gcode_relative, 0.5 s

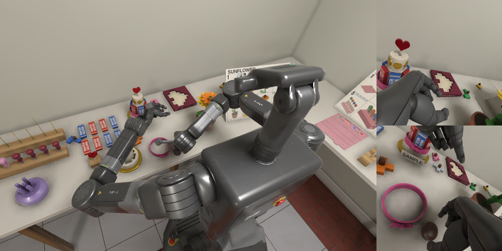R 356 55 50, 0 0 -100, 93 -38 0, 35, tips 15 12 124, 15 81 125, 6 44 74, -10 40 66, -21 39 59. L 518 52 154, 3 -89 -46, -100 -3 0, 15, tips 15 -26 125, 15 -68 126, 6 -44 74, -10 -40 66, -21 -39 59. Base. Camera -138 312 886, 55 -34 -76, -43 -90 8

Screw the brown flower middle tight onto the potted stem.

T1 G91 G1 X-0.5 Y-0.4 Z-20.8 A0.0 B0.0 C0.0 S34.9
T2 G91 G1 X0.0 Y0.0 Z0.0 A0.0 B0.0 C0.0 S14.2
